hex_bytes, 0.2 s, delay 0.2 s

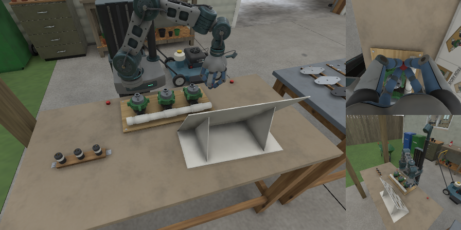R 186 518 712, 1 100 0, -42 0 -91, 14, tips 0 -16 156, 17 0 156, 0 17 156, -16 0 156. Base. Camera 647, -1 72 70, 100 1 0

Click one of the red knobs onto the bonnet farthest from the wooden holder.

6C18D37547EA803848FFA800800800800800800800800800800800800800800800
